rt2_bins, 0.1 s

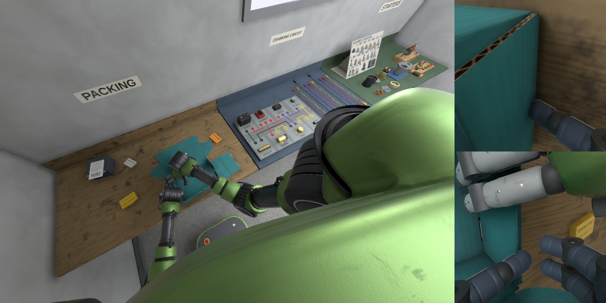R 474 112 97, 5 67 -74, -16 74 66, 6, tips 0 -7 142, 12 16 146, -12 16 147. L 427 116 21, 34 -26 -90, 0 96 -27, 3, tips 0 6 141, 12 -14 146, -12 -14 147. Base. Camera 87 -33 920, 44 -24 -87, -48 -88 0

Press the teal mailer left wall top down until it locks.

0 128 128 128 128 128 128 156 128 128 128 128 128 128 128 128 128 128 128 128 128 128 128 255 128 133 131 128 126 129 128 126 129 128 128 128
